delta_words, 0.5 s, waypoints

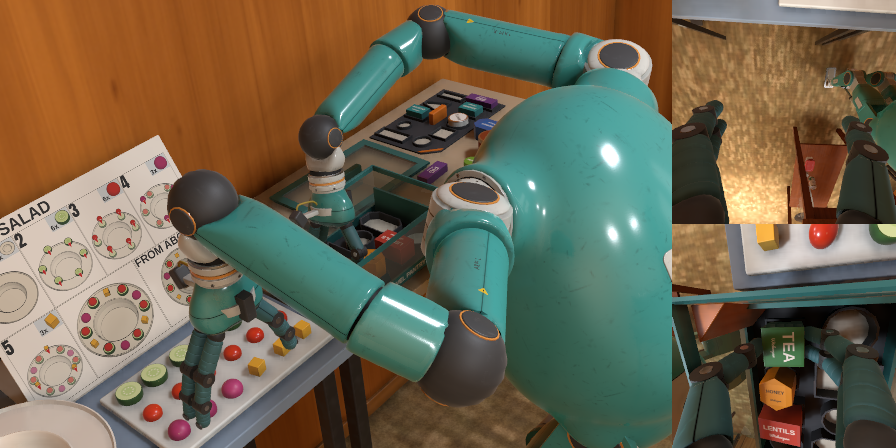R -99 905 1228, 2 96 -28, -73 21 65, 40, tips 0 -29 145, 12 28 147, -12 28 146. L -190 706 777, 1 100 0, 67 0 74, 126, tips 0 75 145, 12 -74 147, -12 -74 147. Base. Camera 960, -6 55 83, 99 12 0

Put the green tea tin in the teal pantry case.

R right 0 tipaway 0 open 8t500496500i500504500m500504500 L right 0 B500500500
